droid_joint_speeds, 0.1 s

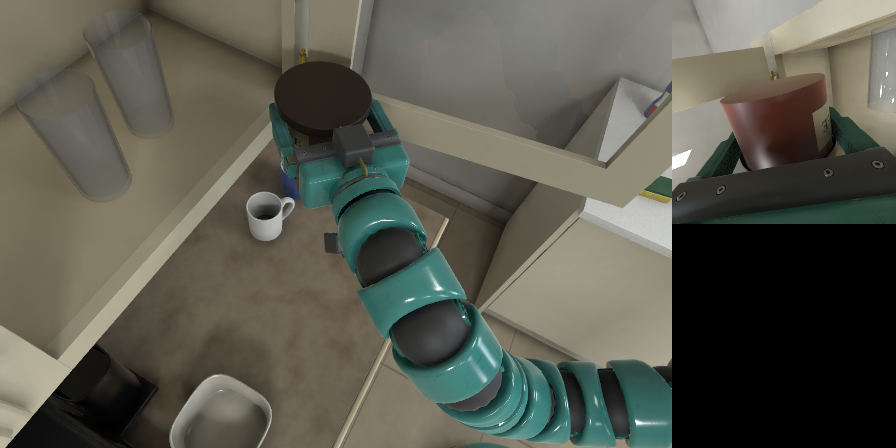R joints -33 22 3 20 -71 -28 33, 804 -111 1451, 73 -68 -5, 68 73 0, 98. Torso joints 827. Camera 636 238 1822, 18 -50 -85, -88 -47 9

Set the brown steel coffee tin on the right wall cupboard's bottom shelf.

[0.00, 0.00, 0.00, 0.00, 0.00, 0.00, 0.00, 0.20, 0.000]
